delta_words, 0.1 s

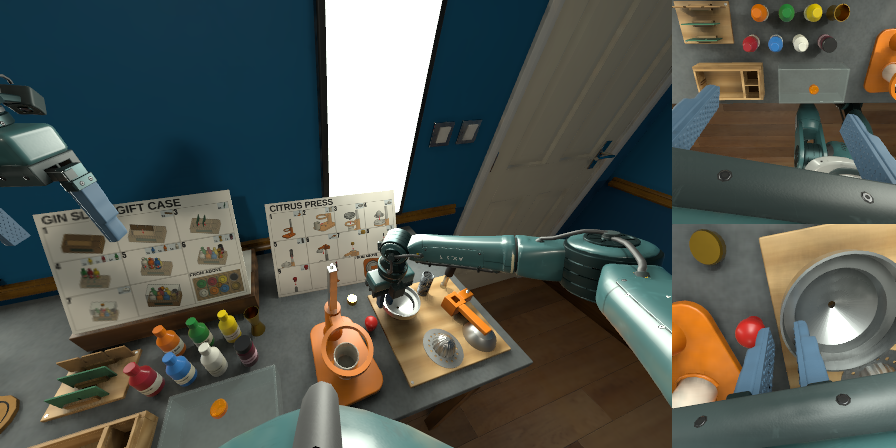R 135 544 364, 0 100 1, 94 -1 34, 19. L -337 175 215, 0 100 1, 100 0 6, 110. Base. Camera 618, 0 60 80, 100 0 0

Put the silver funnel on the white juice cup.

R down 10 near 1 tipaway 0 L right 0 B500500500
